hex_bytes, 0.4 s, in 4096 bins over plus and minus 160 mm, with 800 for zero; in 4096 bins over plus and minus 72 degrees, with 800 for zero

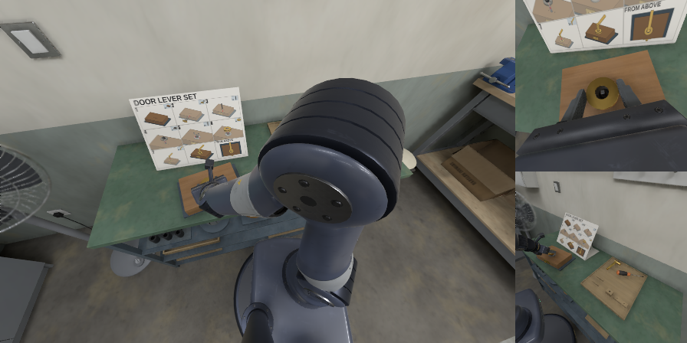R -182 546 328, -36 68 64, 87 0 49, 58. Camera 1442, 0 82 57, 100 0 0

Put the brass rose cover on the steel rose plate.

7FD8138128008008008F7
